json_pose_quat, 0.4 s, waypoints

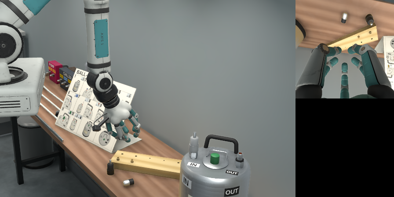R 449 173 207, 41 18 -89, 29 91 31, 38, tips 0 -27 146, 25 -9 146, 16 22 146, -16 22 147, -26 -8 147. Base. Camera 277 -1138 859, 17 92 -36, 98 -17 2
{"arm": {"position": [0.449, 0.173, 0.207], "rotation": [0.191, 0.175, 0.957, 0.129], "gripper": 0.038, "thumb": [0.000, -0.027, 0.146], "index": [0.025, -0.009, 0.146], "middle": [0.016, 0.022, 0.146], "ring": [-0.016, 0.022, 0.147], "little": [-0.026, -0.008, 0.147]}, "base": [0.000, 0.000, 0.000]}

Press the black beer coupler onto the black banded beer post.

{"arm": {"position": [0.384, 0.241, 0.138], "rotation": [0.001, 0.181, 0.983, 0.000], "thumb": [0.000, -0.027, 0.147], "index": [0.026, -0.009, 0.146], "ring": [-0.016, 0.022, 0.146], "little": [-0.025, -0.008, 0.147]}}
